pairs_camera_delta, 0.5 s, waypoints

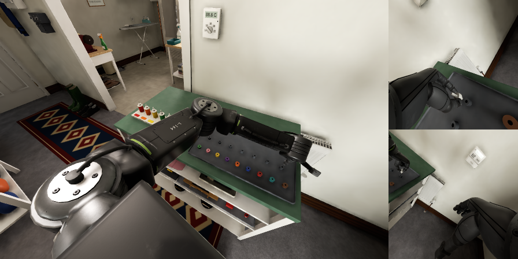R 535 253 136, 0 70 72, 61 -57 55, 81, tips 13 -10 103, 18 89 104, 3 90 105, -11 90 102, -24 88 86. L 397 136 554, 4 67 74, -79 48 -39, 4, tips 13 -27 104, 14 -50 105, 6 -37 55, -8 -34 50, -17 -33 45. Base. Head 38 46. Camera 558, 0 -70 -72

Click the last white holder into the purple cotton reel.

R: position x=+0 y=+0 z=+0 rotation rx=+0.0 ry=+0.1 rz=-0.1 | L: position x=-84 y=-60 z=+0 rotation rx=-0.4 ry=-5.4 rz=-5.1 grip=-4 thumb thumb_x=+1 thumb_y=-12 thumb_z=-3 index index_x=+2 index_y=+12 index_z=-4 middle middle_x=+0 middle_y=+0 middle_z=-2 ring ring_x=-1 ring_y=-1 ring_z=-1 little little_x=+0 little_y=+0 little_z=-1 | base forward=+0 left=+0 turn_left=+0.0 | head pan=-0.2 tilt=+0.0
